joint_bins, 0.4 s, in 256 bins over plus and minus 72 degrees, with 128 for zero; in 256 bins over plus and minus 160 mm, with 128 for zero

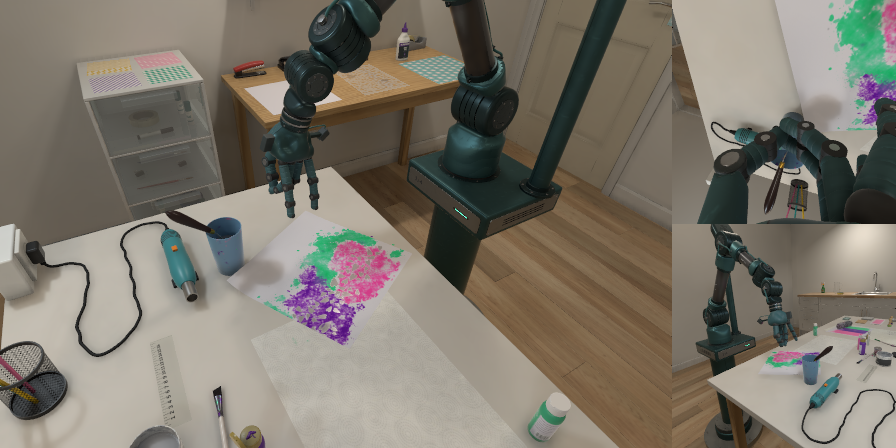R joints -4 26 109 10 28 -108, 606 -9 166, 29 -13 -95, -26 94 -20, 0, tips 0 -6 143, 35 91 138, 12 3 146, -12 4 146, -35 91 138. Camera 860 700 667, -38 -67 -63, -87 49 2

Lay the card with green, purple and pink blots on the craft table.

130 145 120 138 128 103 0 128 128 128 128 128 128 128 128 128 128 128 128 128 128 128
